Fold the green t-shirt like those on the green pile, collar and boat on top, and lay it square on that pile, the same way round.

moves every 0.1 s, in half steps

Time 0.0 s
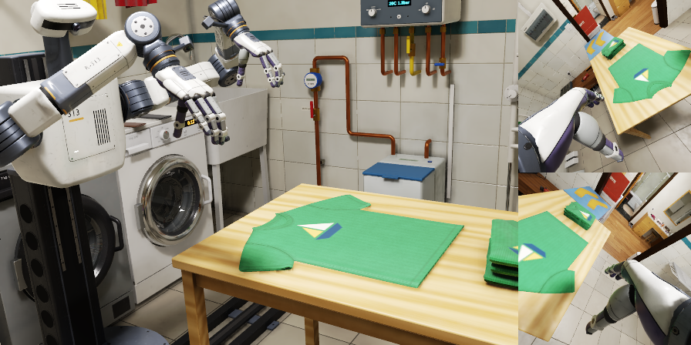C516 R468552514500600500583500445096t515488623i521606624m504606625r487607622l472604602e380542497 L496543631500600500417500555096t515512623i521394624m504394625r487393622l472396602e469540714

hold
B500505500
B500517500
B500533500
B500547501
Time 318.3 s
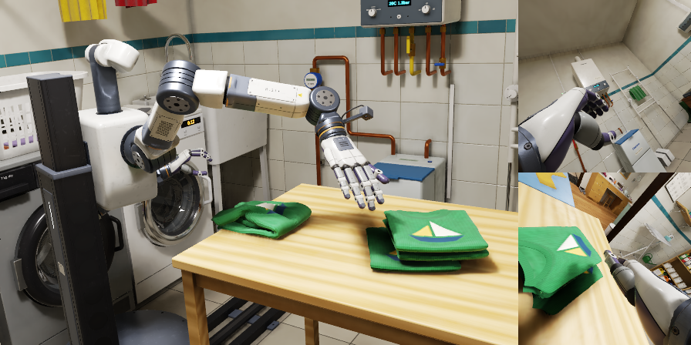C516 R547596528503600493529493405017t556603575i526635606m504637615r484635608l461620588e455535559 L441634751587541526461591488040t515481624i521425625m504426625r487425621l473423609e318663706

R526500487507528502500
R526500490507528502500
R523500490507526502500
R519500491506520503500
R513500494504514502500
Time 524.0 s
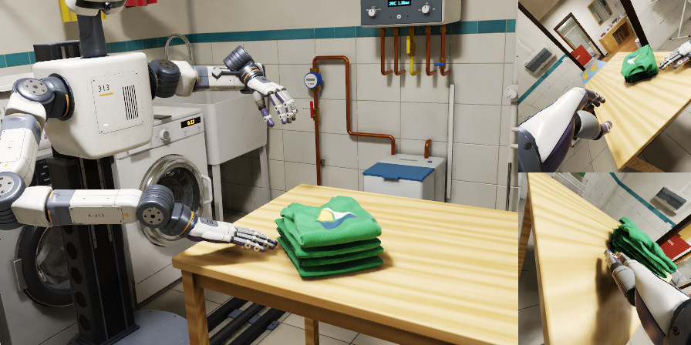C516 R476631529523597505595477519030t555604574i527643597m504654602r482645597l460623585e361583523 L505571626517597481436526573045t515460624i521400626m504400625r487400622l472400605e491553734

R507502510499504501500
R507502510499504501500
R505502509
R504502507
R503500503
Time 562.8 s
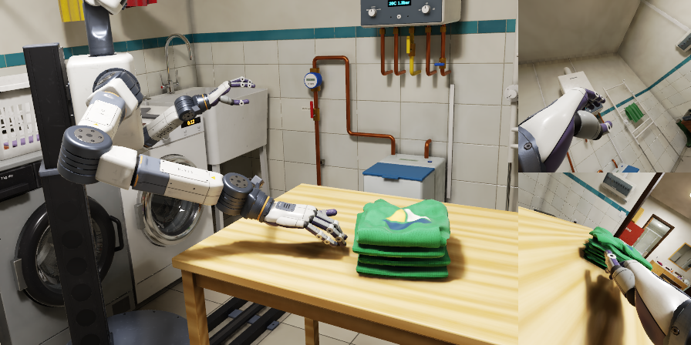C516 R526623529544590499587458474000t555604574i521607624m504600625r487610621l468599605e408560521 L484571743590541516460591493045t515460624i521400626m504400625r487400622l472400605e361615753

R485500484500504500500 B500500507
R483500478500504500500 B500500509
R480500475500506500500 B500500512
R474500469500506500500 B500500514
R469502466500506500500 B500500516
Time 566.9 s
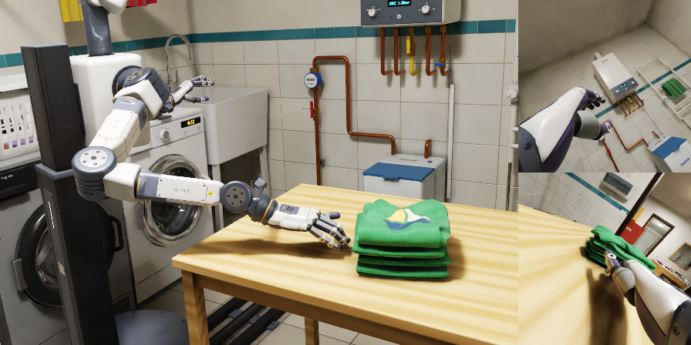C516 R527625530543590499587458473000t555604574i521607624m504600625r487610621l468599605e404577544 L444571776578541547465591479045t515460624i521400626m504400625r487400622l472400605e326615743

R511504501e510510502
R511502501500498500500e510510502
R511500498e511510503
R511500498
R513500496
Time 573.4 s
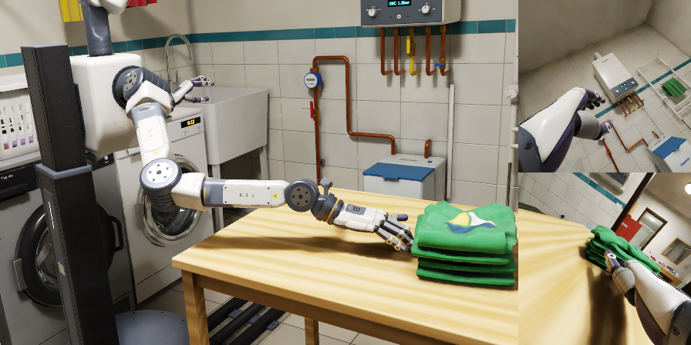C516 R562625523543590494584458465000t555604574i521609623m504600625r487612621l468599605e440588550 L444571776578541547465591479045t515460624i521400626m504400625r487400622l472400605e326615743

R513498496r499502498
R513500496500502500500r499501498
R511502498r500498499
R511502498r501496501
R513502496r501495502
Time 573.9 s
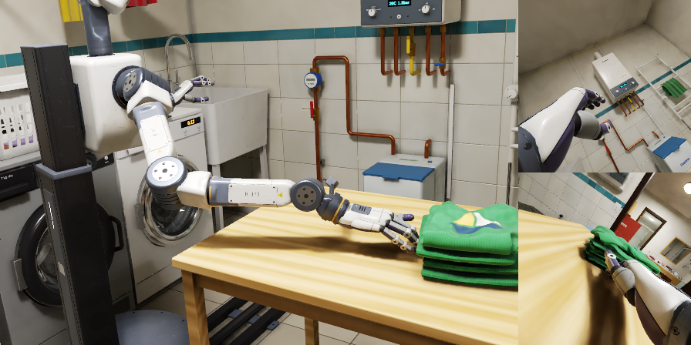C516 R565625522543590494583458464000t555604574i522609623m504600625r487609620l468599605e444587551 L444571776578541547465591479045t515460624i521400626m504400625r487400622l472400605e326615743

R513500496501502501500i499500500r501499501
R513502496
R513502496500502500500r500502500
R513502496
R513502496500502500500
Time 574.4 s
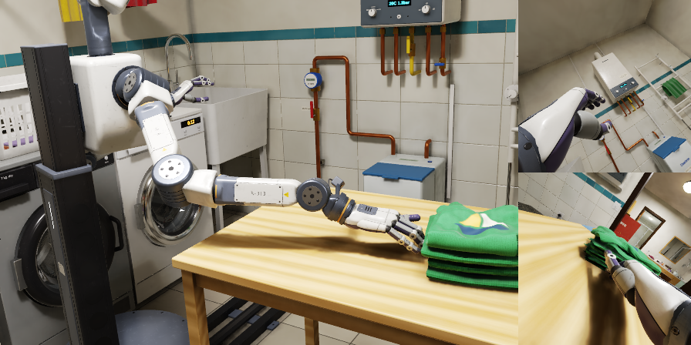C516 R568625521543590493583458463000t555604574i521609623m504600625r488609621l468599605e447587551 L444571776578541547465591479045t515460624i521400626m504400625r487400622l472400605e326615743

R513500496i501500500r499502500
R513500496r499503500
R513500496r499503499
R513500496500502500500r499503499
R513500496
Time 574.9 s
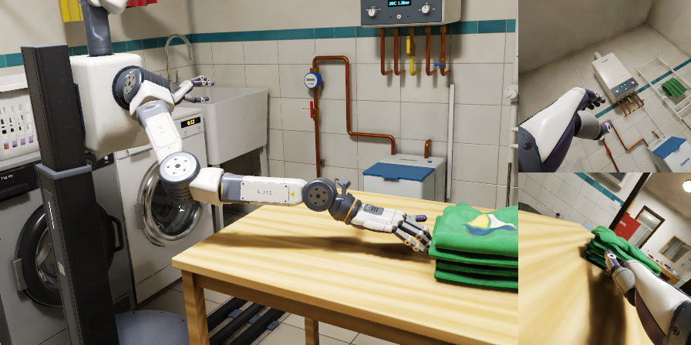C516 R572625520543590493582458461000t555604574i522608623m504600625r486610621l468599605e451586552 L444571776578541547465591479045t515460624i521400626m504400625r487400622l472400605e326615743

R513500496r500502499
R513500496r501501498
R511500498r502501498
R511500498500502500500r503500499
R513500496r502500500
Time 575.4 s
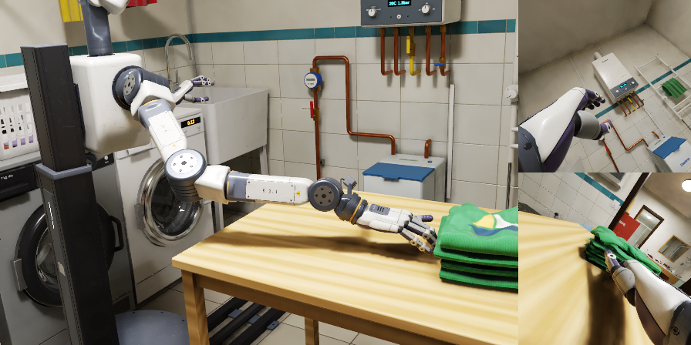C516 R575625520543590492582458461000t555604574i522608623m504600625r489610619l468599605e454584553 L444571776578541547465591479045t515460624i521400626m504400625r487400622l472400605e326615743

R513502496r501500502
R513502496i499502499r499497503
R513502496500502500500i500501499r497496503
R513502496r496497502
R513500496r498501499
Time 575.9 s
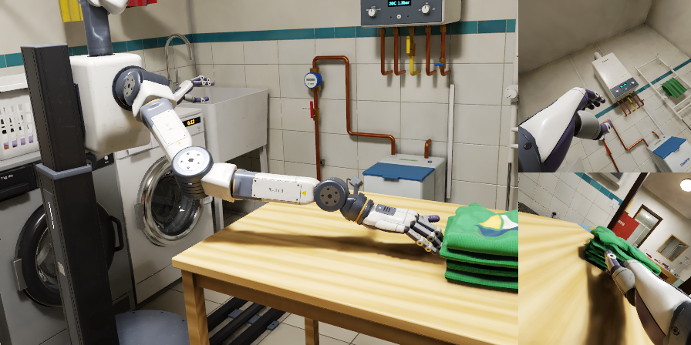C516 R578625519543590492581458460000t555604574i521605624m504600625r486606623l468599605e458583554 L444571776578541547465591479045t515460624i521400626m504400625r487400622l472400605e326615743

R511502498i500506497m500501501r500504498
R513502496r502506496
R513500496501502501500r503506496
R513498496i500506497m500499499r504507495
R511500498500502500500i500503499r503506497
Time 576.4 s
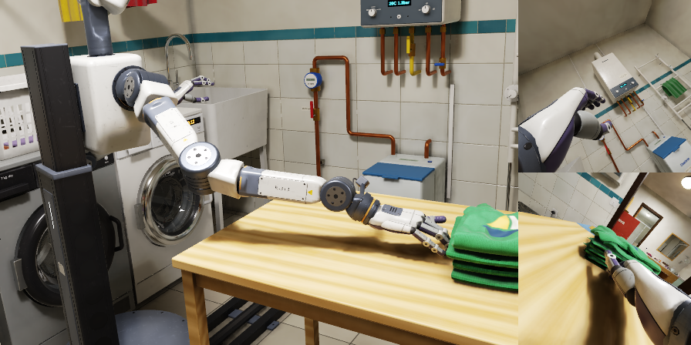C516 R581625518542590492581458459000t555604574i521608623m504600625r490612618l468599605e462581556 L444571776578541547465591479045t515460624i521400626m504400625r487400622l472400605e326615743

R512500495i500501500r500504499
R510498496r497496503
R509498498r494494504
R504500499r493494504
Rr495494504
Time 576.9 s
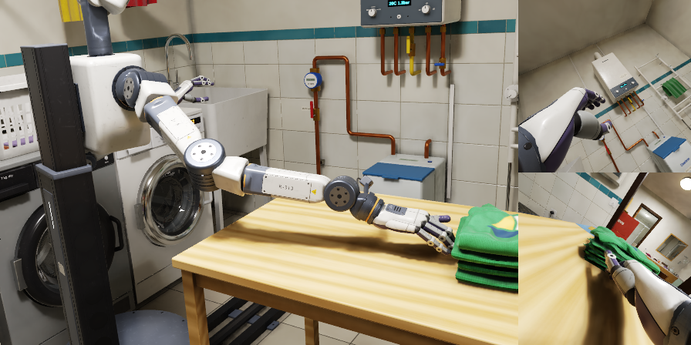C516 R583625517543590491581458459000t555604574i521608623m504600625r484608622l468599605e465580557 L444571776578541547465591479045t515460624i521400626m504400625r487400622l472400605e326615743

Rr500498502
Rr504501499
Ri501501500r504504498
Rr503503498
hold
Rr501504497 L500504500
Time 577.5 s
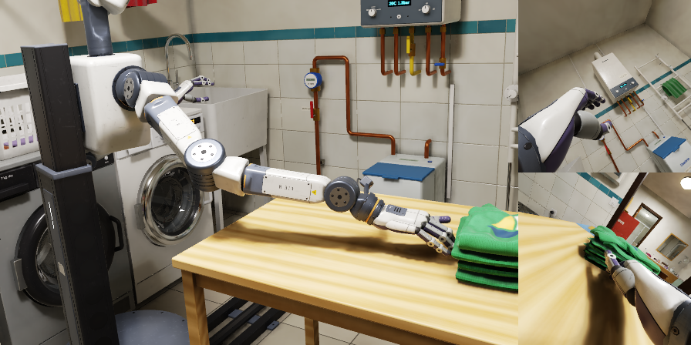C516 R583625517542590492581458459000t555604574i522608623m504600625r487608622l468599605e465580557 L444571776578541547465591479045t515460624i521400626m504400625r487400622l472400605e326615743

Ri500501500r501505497e497506494 L500512500e499512499
Rr501506496e495514491 L500522500e500522500
R500498500r500505498e493522490 L500530500e500532503
Rr499503500e493524490 L500534500e501536501
Rr498498502e493528490 L500538500e501540501
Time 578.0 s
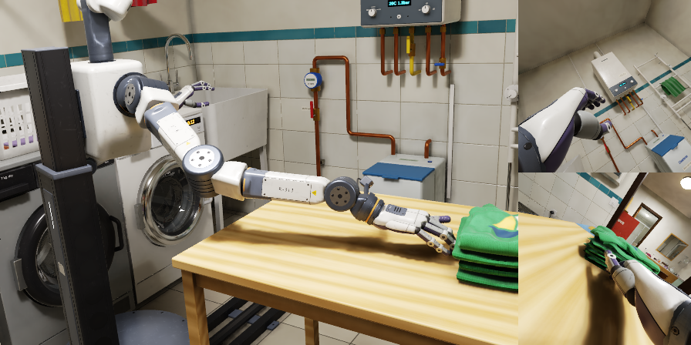C516 R582625517542590492581458459000t555604574i522609623m504600625r488613619l468599605e464584555 L444577776578541547465591479045t515460624i521400626m504400625r487400622l472400605e326621742

Rr498494504e495528488 L500540500e501542501
Rr499493504e496528490 L500540500e500540503
R500500500r500498501e498526491 L500536500e500536503
R500502500r501501499e497524494 L500532500e501532501
Re499518496 L500524500e500524500
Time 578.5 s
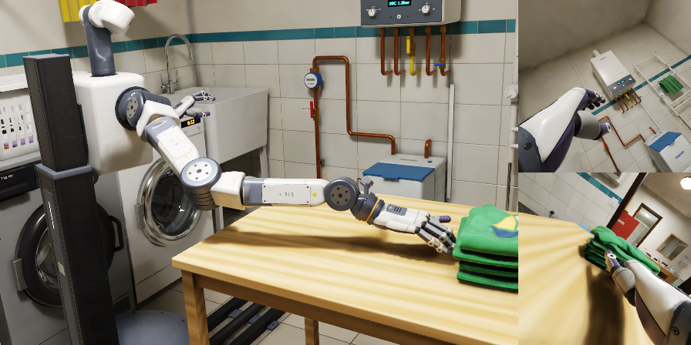C516 R583625517542590492581458459000t555604574i522609623m504600625r486608622l468599605e463590553 L444587776578541547465591479045t515460624i521400626m504400625r487400622l472400605e326630743

L500518500e500516500
hold
hold
hold
hold
hold
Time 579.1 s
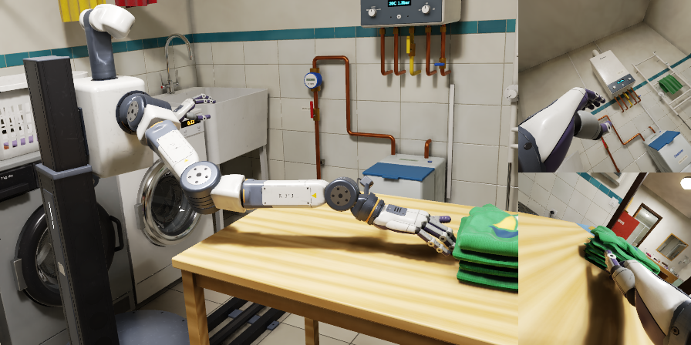C516 R583625517542590492581458459000t555604574i522609623m504600625r487609621l468599605e463592552 L444589776578541547465591479045t515460624i521400626m504400625r487400622l472400605e326632743

R501502499
R504500499
R509500498
R511500498500502500500i499500500r500501499
R513500496r500503498
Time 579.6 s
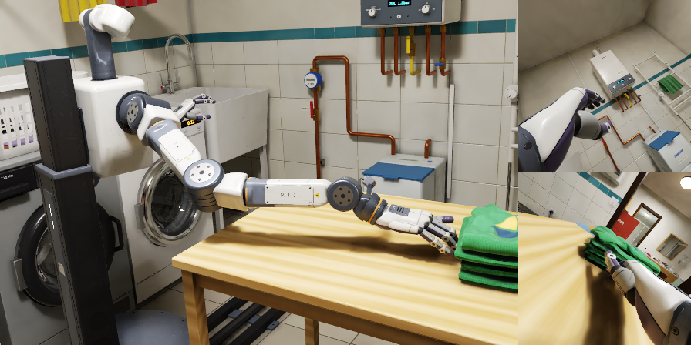C516 R584625517542590491581458458000t555604574i522609623m504600625r487609621l468599605e465591553 L444589776578541547465591479045t515460624i521400626m504400625r487400622l472400605e326632743

R513500496r501504498
R513500496r501504498
R511500498r501504499
R511500498r500503500
R513500496r499501501
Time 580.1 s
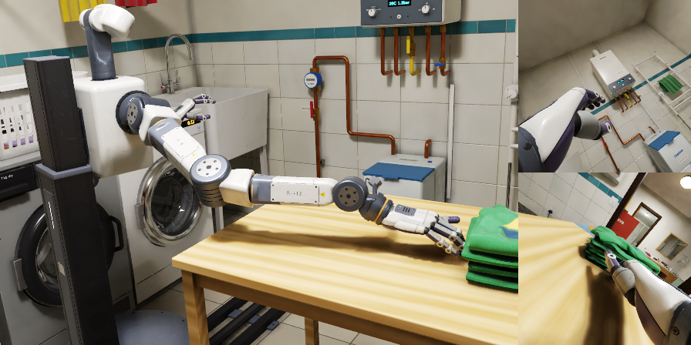C516 R587625516542590491580458458000t555604574i521609623m504600625r488612620l468599605e468589554 L444589776578541547465591479045t515460624i521400626m504400625r487400622l472400605e326632743

R513500496r498498502
R513502496r498496502
R512502495r499495501
R512504495r500497500
R513502496i501500500r501501498
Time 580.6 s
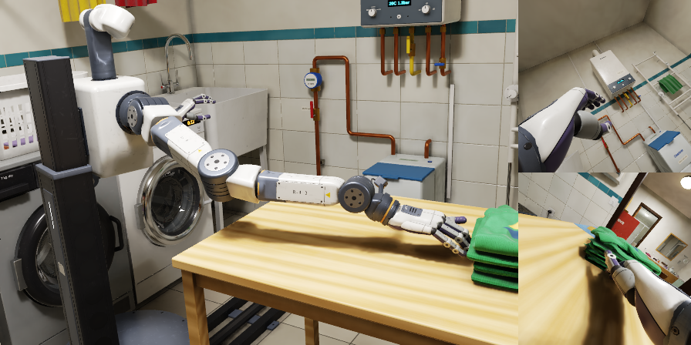C516 R590625515542590491580458458000t555604574i521608623m504600625r486607622l468599605e473587557 L444589776578541547465591479045t515460624i521400626m504400625r487400622l472400605e326632743

R511500498i501501500
R512500495500502500500r501502499
R512500495i501501499r501504500
R513500496i500501500
R513500496r501504500
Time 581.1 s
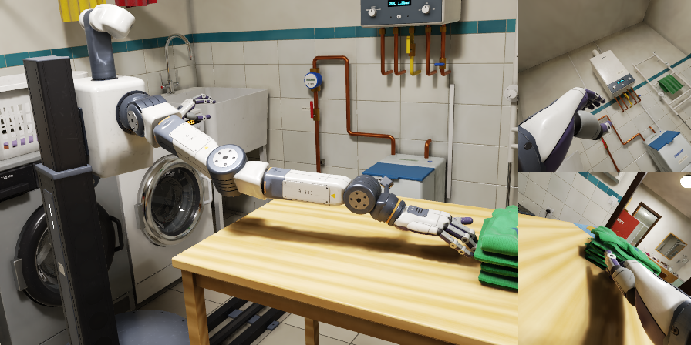C516 R593625514542590491580458457000t555604574i522608623m504600625r488610621l468599605e478585561 L444589776578541547465591479045t515460624i521400626m504400625r487400622l472400605e326632743

R510500496r500504499
R509500498
R506500497r499502498
Rr498503497
R501500501
